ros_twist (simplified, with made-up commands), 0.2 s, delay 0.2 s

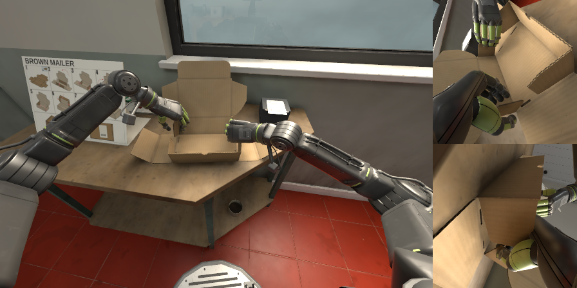R 557 -119 46, 87 -2 -50, 1 100 -2, 0, tips 16 39 124, 23 51 124, 5 50 125, -12 50 121, -27 48 109. L 582 107 63, 31 5 -95, -1 100 5, 34, tips 15 -22 124, 21 -71 126, 4 -71 125, -12 -72 122, -28 -74 109. Base. Head -5 44. Camera 102 -8 426, 72 -7 -69, -9 -100 0

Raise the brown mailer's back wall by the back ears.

right_twist: {linear: {x: 0.000, y: 0.000, z: 0.000}, angular: {x: 0.00, y: 0.00, z: 0.00}}
right_gripper: {position: 0.000}
right_thumb: {thumb_x: 0.000, thumb_y: 0.000, thumb_z: 0.000}
right_index: {index_x: 0.001, index_y: 0.006, index_z: 0.005}
right_middle: {middle_x: 0.004, middle_y: 0.005, middle_z: 0.001}
right_ring: {ring_x: 0.000, ring_y: 0.000, ring_z: 0.000}
right_little: {little_x: 0.000, little_y: 0.000, little_z: 0.000}
left_twist: {linear: {x: 0.002, y: 0.000, z: -0.003}, angular: {x: 0.00, y: 0.00, z: 0.00}}
left_gripper: {position: 0.034}
left_thumb: {thumb_x: 0.000, thumb_y: 0.000, thumb_z: 0.000}
left_index: {index_x: 0.000, index_y: 0.000, index_z: 0.000}
left_middle: {middle_x: 0.000, middle_y: 0.000, middle_z: 0.000}
left_ring: {ring_x: 0.000, ring_y: 0.000, ring_z: 0.000}
left_little: {little_x: 0.000, little_y: 0.000, little_z: 0.000}
cmd_vel: {linear: {x: 0.000, y: 0.000}, angular: {z: 0.00}}
head: {pan: 0.00, tilt: 0.00}
